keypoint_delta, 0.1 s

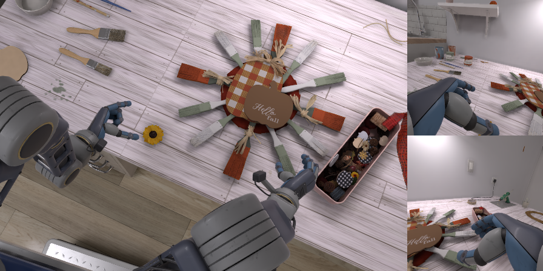R 215 972 236, -8 71 70, 97 -11 22, 48, tips 13 9 105, 18 69 106, 3 70 105, -10 70 102. L -176 981 347, 81 56 19, 26 -4 -97, 54, tips 13 6 104, 13 -85 105, 5 -37 63, -9 -34 56. Camera 1093, 0 95 30, 100 0 0

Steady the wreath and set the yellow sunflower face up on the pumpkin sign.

R515534519477499487472502504t499500500i500500501m500500500r500500500 L510530494486520497489516498t500500500i500500500m500500501r500500500
